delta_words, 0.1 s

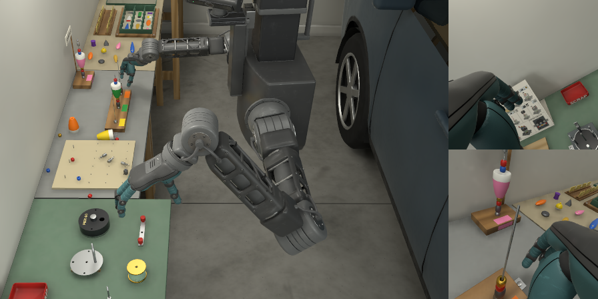R -382 1298 1963, -28 94 -18, -52 0 85, 37, tips 15 12 124, 15 82 126, 6 44 74, -10 40 66. L -129 837 799, 0 100 0, 99 0 15, 96, tips 15 12 123, 21 -106 124, 4 -106 125, -13 -107 122. Base. Camera 1389, 2 65 76, 100 -4 0

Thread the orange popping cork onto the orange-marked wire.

R right 21 up 47 away 4 tipaway 0 open 1t500499500i500500500m500500500r500500500 L right 0 B500500500
